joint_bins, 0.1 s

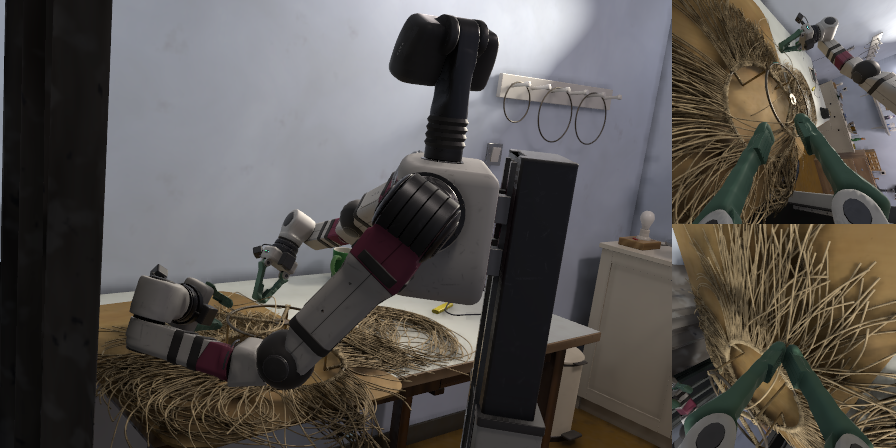R joints 28 55 17 -94 87 -8, 432 -479 829, 27 53 -80, -67 -50 -55, 0. L joints 31 -2 65 -111 96 168, 419 -64 923, -23 -90 -36, -32 -28 90, 28. Torso joints 754. Camera 79 1144 1355, 11 -97 -19, -99 -13 11

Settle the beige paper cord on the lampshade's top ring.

128 128 128 128 128 128 61 128 128 128 128 128 128 71 128
